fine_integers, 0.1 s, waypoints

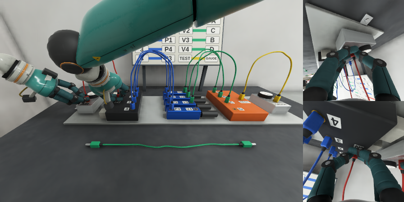R 575 127 63, 69 -6 -72, -20 94 -27, 0, tips 0 -8 144, 12 -4 142, -12 16 147. L 562 262 64, 52 -48 -71, 83 46 30, 0, tips 0 10 145, 12 3 143, -12 -14 148. Base. Head 0 29. Camera 199 0 248, 88 0 -48, 0 -100 0
57545,12721,6295,-3674,23545,-2316,0,0,-765,14431,1152,-378,14162,-1151,1649,14735,56228,26197,6450,13143,19586,-1539,0,0,978,14478,1152,345,14298,-1151,-1447,14827,0,0,0,14,5000

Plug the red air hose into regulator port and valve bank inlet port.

57589,12628,6154,-3700,23618,-2350,206,0,-1065,14331,1151,22,14162,-1151,1949,14735,56239,26094,6297,13192,19602,-1540,551,0,1378,14478,1152,-155,14298,-1151,-1847,14727,-15,41,5,-17,4996
